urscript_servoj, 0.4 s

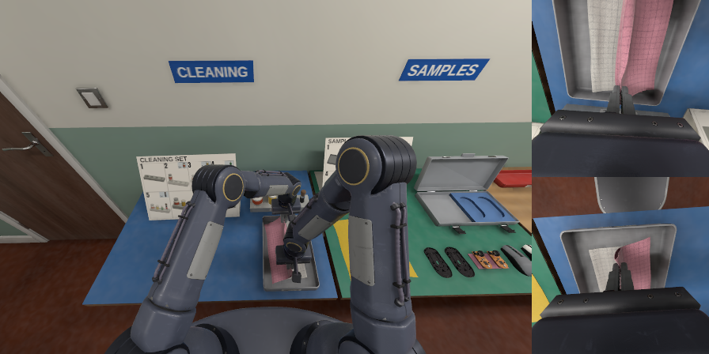R joints -24 48 -8 128 -50 17 66, 326 -97 66, 0 1 -100, -3 100 1, 2. L joints -27 75 5 65 -29 54 50, 520 -92 67, -1 1 -100, -3 100 1, 3. Torso joints 590. Base. Camera 55 -3 805, 70 -2 -71, -2 -100 0
servoj([-0.4178, 0.8370, -0.1396, 2.2261, -0.8652, 0.2930, 1.1455]) # right
rq_move(250) # right
servoj([-0.4629, 1.3007, 0.0956, 1.1414, -0.5035, 0.9475, 0.8794]) # left
rq_move(249) # left
set_torso([0.590])
set_base([0.000, 0.000, 0.0000])

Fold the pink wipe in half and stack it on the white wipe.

servoj([-0.4052, 0.9390, -0.2981, 2.2300, -0.9576, 0.1198, 1.1448]) # right
rq_move(255) # right
servoj([-0.5006, 1.4379, 0.0939, 0.9989, -0.4952, 0.9538, 0.8960]) # left
rq_move(242) # left
